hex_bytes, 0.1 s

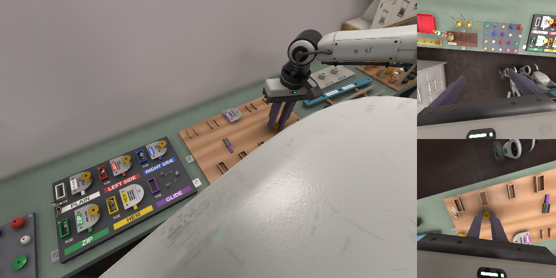R 220 492 443, 0 100 0, -99 0 -11, 23. L -505 205 -144, 0 100 0, 74 0 67, 128. Base. Head -42 52. Camera 509, 0 79 61, 100 0 0

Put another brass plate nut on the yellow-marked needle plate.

81583474B8038037C5D9E800800800800800800000800800800800800
